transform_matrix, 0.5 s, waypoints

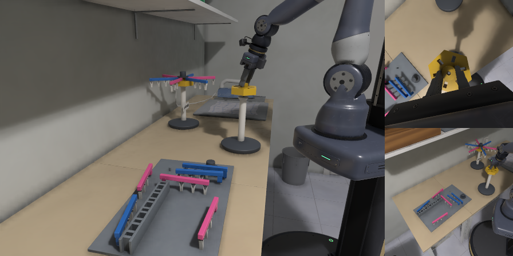R 256 -303 1019, 20 -27 -94, -81 -59 0, 31. Base. Camera 745 665 1178, -26 -91 -31, -96 27 0
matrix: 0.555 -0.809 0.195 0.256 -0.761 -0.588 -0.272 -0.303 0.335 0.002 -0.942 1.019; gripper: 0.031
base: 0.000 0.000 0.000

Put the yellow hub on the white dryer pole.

matrix: 0.555 -0.809 0.196 0.256 -0.761 -0.588 -0.273 -0.303 0.335 0.002 -0.942 1.007; gripper: 0.000
